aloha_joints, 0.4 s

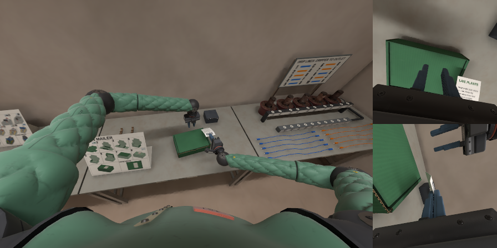R joints 32 51 -84 111 -54 -52 20, 666 -180 168, 95 25 -18, 17 4 98, 0. L joints 72 20 -103 87 73 -71 90, 755 -40 178, 1 0 -100, 30 -95 0, 30. Torso joints 944. Base. Head 0 50. Camera 142 -4 938, 64 0 -77, 0 -100 0
[1.264, 0.352, -1.799, 1.521, 1.267, -1.231, 1.563, 0.27, 0.557, 0.893, -1.467, 1.935, -0.951, -0.914, 0.350, 0.00, 0.944, 0.000, 0.000, 0.000, 0.004, 0.871]

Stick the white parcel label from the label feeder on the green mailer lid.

[1.261, 0.350, -1.800, 1.518, 1.265, -1.229, 1.563, 0.27, 0.533, 0.736, -1.500, 1.883, -0.975, -0.960, 0.277, 0.00, 0.943, 0.000, 0.000, 0.000, 0.005, 0.871]
